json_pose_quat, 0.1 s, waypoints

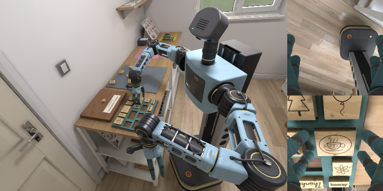R 400 -271 40, 0 0 -100, -54 -84 0, 73, tips 19 -44 131, 19 44 131, -19 44 131, -19 -44 131. L 431 286 181, 0 0 -100, 0 -100 0, 112, tips 19 66 131, 19 -66 131, -19 -66 131, -19 66 131. Base. Camera 464 582 777, -9 -77 -64, -97 22 -12
{"right": {"position": [0.400, -0.271, 0.040], "rotation": [0.001, 0.960, -0.279, 0.000], "gripper": 0.073, "thumb": [0.019, -0.044, 0.131], "index": [0.019, 0.044, 0.131], "middle": [-0.019, 0.044, 0.131], "ring": [-0.019, -0.044, 0.131]}, "left": {"position": [0.431, 0.286, 0.181], "rotation": [0.000, 1.000, 0.000, -0.001], "gripper": 0.112, "thumb": [0.019, 0.066, 0.131], "index": [0.019, -0.066, 0.131], "middle": [-0.019, -0.066, 0.131], "ring": [-0.019, 0.066, 0.131]}, "base": [0.000, 0.000, 0.000]}

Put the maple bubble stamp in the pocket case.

{"right": {"position": [0.395, -0.291, 0.070], "rotation": [0.000, 0.959, -0.282, -0.002], "gripper": 0.074, "thumb": [0.019, -0.045, 0.131], "index": [0.019, 0.045, 0.131], "middle": [-0.019, 0.045, 0.131], "ring": [-0.019, -0.045, 0.131]}, "left": {"position": [0.431, 0.287, 0.181]}}
